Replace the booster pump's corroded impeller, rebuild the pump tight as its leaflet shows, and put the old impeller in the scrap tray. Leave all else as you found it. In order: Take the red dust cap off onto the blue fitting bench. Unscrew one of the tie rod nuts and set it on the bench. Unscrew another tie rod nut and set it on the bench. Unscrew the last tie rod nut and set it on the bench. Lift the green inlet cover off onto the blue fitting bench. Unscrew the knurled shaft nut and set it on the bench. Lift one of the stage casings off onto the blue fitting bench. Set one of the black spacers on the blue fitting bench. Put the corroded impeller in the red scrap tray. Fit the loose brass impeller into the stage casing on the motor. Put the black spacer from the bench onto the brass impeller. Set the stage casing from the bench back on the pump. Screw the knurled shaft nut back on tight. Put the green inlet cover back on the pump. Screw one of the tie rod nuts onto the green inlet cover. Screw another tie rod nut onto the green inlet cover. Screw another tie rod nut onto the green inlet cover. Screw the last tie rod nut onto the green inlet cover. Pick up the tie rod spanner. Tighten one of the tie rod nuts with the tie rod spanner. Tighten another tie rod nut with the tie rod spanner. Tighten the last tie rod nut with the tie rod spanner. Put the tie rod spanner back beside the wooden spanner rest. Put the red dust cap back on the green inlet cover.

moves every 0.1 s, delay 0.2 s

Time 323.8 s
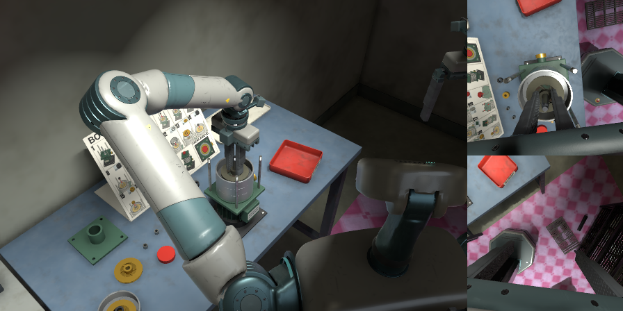C544 R635671464500600501599500515128e701630416 L499721463500600500576500435023e443621408

L500467499e488506493
L500462499e488506494
L500461499e492502493
L501461500e498495493
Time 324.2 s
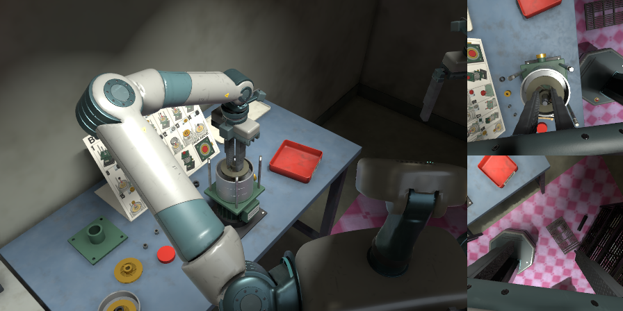C544 R635671464500600501599500515128e701630416 L499714463500600501576500435023e440623406

L508461508
L519461518
L534471535
L548483548
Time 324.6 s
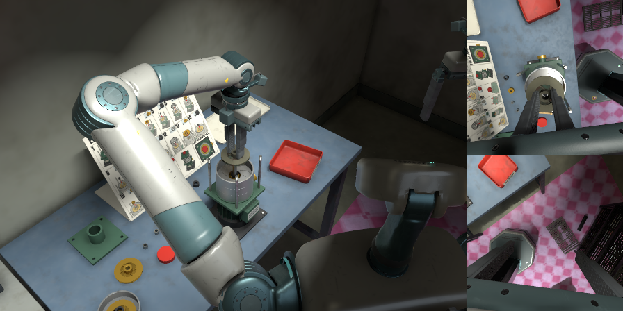C544 R635671464500600501599500515128e701630416 L501702465500600501576500435023e442621405

L556498557e563502551
L560509561e567509554
L558522560e566517553
L556534557e563526551
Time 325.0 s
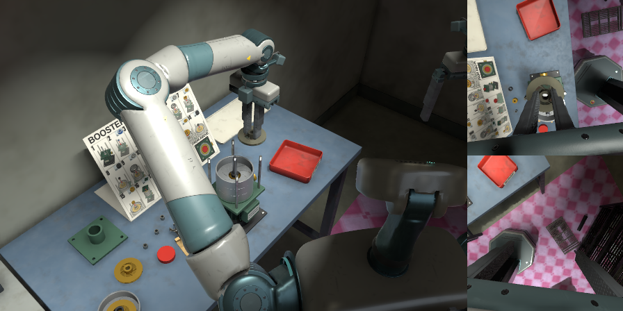C544 R635671464500600501599500515128e701630416 L515698481500600499576500435023e458620419

L551548552e557534548
L546559547e552541545
L541567542e547546541
L538571539e545550538
